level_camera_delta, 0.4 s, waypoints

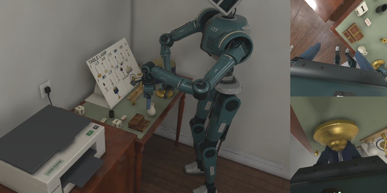R 187 1121 1883, -6 66 75, -100 0 -7, 54. L 44 918 1399, 0 100 0, -13 0 99, 110. Base. Camera 1885, 2 54 84, 100 -4 0

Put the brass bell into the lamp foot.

R500502500498500499519 L500500500 B501500500
